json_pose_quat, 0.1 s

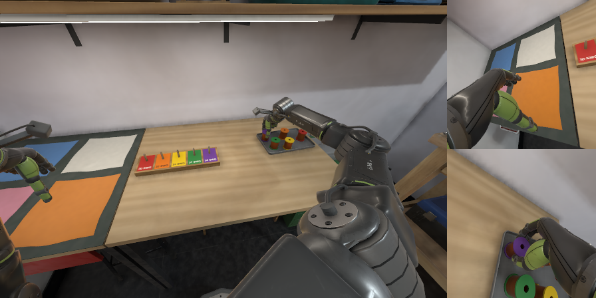R 478 -662 865, 1 0 -100, 75 -66 1, 31, tips 15 23 124, 24 69 125, 6 69 125, -9 40 59, -21 40 54. L 573 138 1009, 0 0 -100, -100 0 0, 96, tips 15 12 123, 21 -106 124, 4 -106 125, -13 -107 122, -28 -104 102. Base. Head -39 40. Camera 89 -57 1335, 59 -48 -65, -63 -78 0
{"right": {"position": [0.478, -0.662, 0.865], "rotation": [0.003, 0.910, 0.415, 0.002], "gripper": 0.031, "thumb": [0.015, 0.023, 0.124], "index": [0.024, 0.069, 0.125], "middle": [0.006, 0.069, 0.125], "ring": [-0.009, 0.040, 0.059], "little": [-0.021, 0.040, 0.054]}, "left": {"position": [0.573, 0.138, 1.009], "rotation": [0.000, 0.707, -0.707, -0.002], "gripper": 0.096, "thumb": [0.015, 0.012, 0.123], "index": [0.021, -0.106, 0.124], "middle": [0.004, -0.106, 0.125], "ring": [-0.013, -0.107, 0.122], "little": [-0.028, -0.104, 0.102]}, "base": [0.000, 0.000, 0.000], "head": [-0.681, 0.700]}

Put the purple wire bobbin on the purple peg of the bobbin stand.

{"right": {"position": [0.478, -0.662, 0.868], "gripper": 0.016, "thumb": [0.016, 0.038, 0.121], "index": [0.023, 0.061, 0.124], "middle": [0.006, 0.062, 0.122], "ring": [-0.010, 0.041, 0.058], "little": [-0.021, 0.040, 0.053]}, "left": {"rotation": [0.000, 0.707, -0.707, -0.001]}}
